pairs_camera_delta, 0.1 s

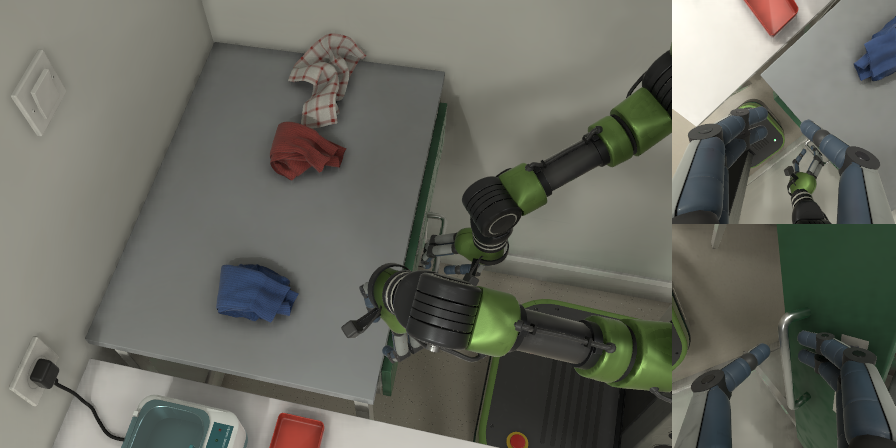R 196 75 1382, -50 32 81, -83 -44 -34, 30, tips 0 -24 145, 12 23 146, -12 23 147. L 71 154 1066, -7 49 87, -52 -76 38, 36, tips 0 27 145, 12 -26 146, -12 -26 146. Base. Camera 1277, -7 -51 -85

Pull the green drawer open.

R: position x=-9 y=+6 z=+14 rotation rx=-0.1 ry=+0.0 rz=+0.0 grip=+1 thumb thumb_x=+0 thumb_y=-1 thumb_z=+0 index index_x=+0 index_y=+1 index_z=+0 middle middle_x=+0 middle_y=+0 middle_z=+0 | L: thumb thumb_x=+0 thumb_y=+0 thumb_z=+0 index index_x=+0 index_y=-1 index_z=+0 middle middle_x=+0 middle_y=+0 middle_z=+0
